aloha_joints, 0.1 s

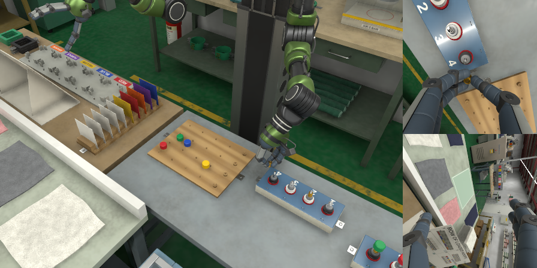R joints 14 16 117 0 -109 0, 649 -363 402, 87 -22 -44, 43 -11 90, 126, tips 0 -75 146, 12 74 147, -12 74 147. L joints 28 -4 98 34 -73 119, 460 358 100, 0 0 -100, 88 -47 0, 1, tips 0 9 145, 12 -8 146, -12 -9 147. Torso joints 819. Base. Camera 1138 626 897, -56 -45 -69, -61 79 -1
[0.497, -0.063, 1.713, 0.601, -1.273, 2.081, 0.00, 0.000, 0.009, 0.145, 0.012, -0.008, 0.146, -0.012, -0.009, 0.147, 0.247, 0.271, 2.047, 0.002, -1.897, -0.002, 1.00, 0.000, -0.075, 0.146, 0.012, 0.074, 0.147, -0.012, 0.074, 0.147, 0.819, 0.000, 0.000, 0.000]

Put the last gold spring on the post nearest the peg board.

[0.539, -0.024, 1.687, 0.608, -1.306, 2.053, 0.00, 0.000, 0.005, 0.143, 0.012, -0.006, 0.145, -0.012, -0.005, 0.145, 0.247, 0.270, 2.048, 0.001, -1.898, -0.002, 1.00, 0.000, -0.075, 0.146, 0.012, 0.074, 0.147, -0.012, 0.074, 0.147, 0.819, 0.000, 0.000, 0.000]
